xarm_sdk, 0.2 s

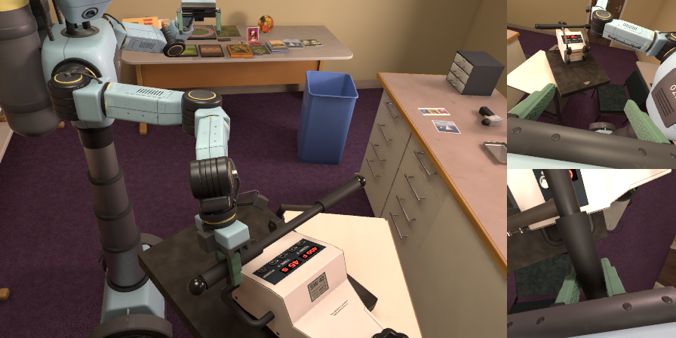R 340 -706 1241, 13 -29 -95, 44 -84 32, 32. L 362 98 1442, -5 -88 -48, -100 7 -2, 110. Camera 256 -1164 1870, 19 76 -62, 98 -20 6
right.set_servo_cartesian([340.5, -706.1, 1240.9, 161.2, 0.8, 27.1])
right.set_gripper_position(244)
left.set_servo_cartesian([361.6, 98.0, 1442.2, -177.7, -61.6, -96.2])
left.set_gripper_position(850)

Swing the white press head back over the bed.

right.set_servo_cartesian([373.6, -662.2, 1238.2, 166.5, -2.2, 21.0])
right.set_gripper_position(0)
left.set_servo_cartesian([363.8, 101.2, 1441.4, -177.8, -61.8, -96.1])
